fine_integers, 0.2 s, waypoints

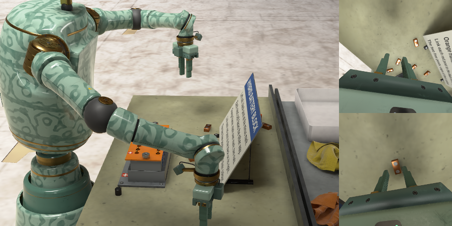R 576 -456 49, -1 1 -100, 22 98 1, 38. L 463 331 213, 0 0 -100, 66 -75 0, 35. Base. Camera 616 -1701 875, -10 92 -38, 99 10 -2
57565,-45562,4941,-3423,-31133,-127,3758,46313,33078,21336,29328,11137,-18,3459,0,0,0

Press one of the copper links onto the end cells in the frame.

57578,-45472,4911,-3397,-31147,-41,3758,46307,33080,21324,29327,11136,-24,3459,4,7,1
